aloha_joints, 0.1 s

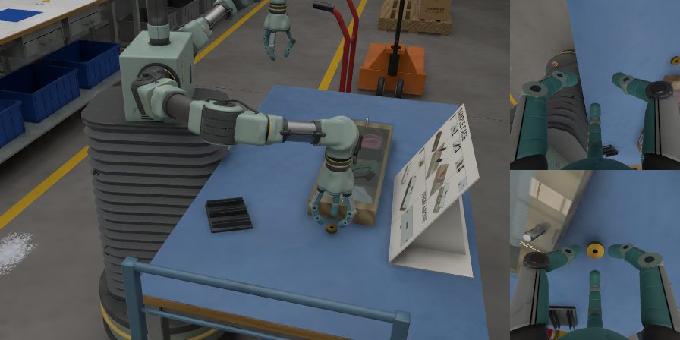R joints 105 55 -114 73 -108 98 -92, 547 -454 46, 0 0 -100, -21 -98 0, 43, tips 0 -30 147, 25 15 147, -26 15 147. L joints 123 62 -93 116 -115 135 20, 377 319 229, 0 0 -100, 97 24 0, 55, tips 0 36 146, 31 -17 147, -31 -17 146. Torso joints 266. Base. Camera 405 -1612 831, -4 87 -49, 100 6 1
[2.143, 1.083, -1.622, 2.020, -2.002, 2.358, 0.357, 0.39, 0.000, 0.036, 0.146, 0.031, -0.017, 0.147, -0.031, -0.017, 0.146, 1.828, 0.955, -1.983, 1.269, -1.888, 1.705, -1.605, 0.30, 0.000, -0.030, 0.147, 0.025, 0.015, 0.147, -0.026, 0.015, 0.147, 0.266, 0.000, 0.000, 0.000]

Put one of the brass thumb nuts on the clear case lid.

[2.143, 1.082, -1.622, 2.020, -2.002, 2.358, 0.357, 0.39, 0.000, 0.035, 0.146, 0.031, -0.018, 0.146, -0.031, -0.017, 0.146, 1.780, 0.955, -1.972, 1.266, -1.884, 1.656, -1.584, 0.24, 0.000, -0.027, 0.146, 0.022, 0.013, 0.146, -0.022, 0.013, 0.146, 0.266, 0.000, 0.000, 0.000]
